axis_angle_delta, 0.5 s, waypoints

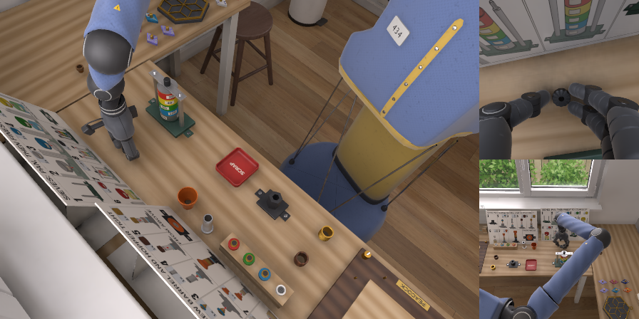R 837 -216 764, 0 -1 -100, 6 -100 1, 26, tips 0 -25 176, 15 24 178, -15 24 178. Base. Camera 894 359 1621, -33 -41 -85, -87 48 11

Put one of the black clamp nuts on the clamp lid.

position: 0.0 0.0 0.0; gripper: 0.5; thumb: 0.0 0.4 0.0; index: 0.0 -0.6 0.0; middle: 0.0 -0.4 0.0
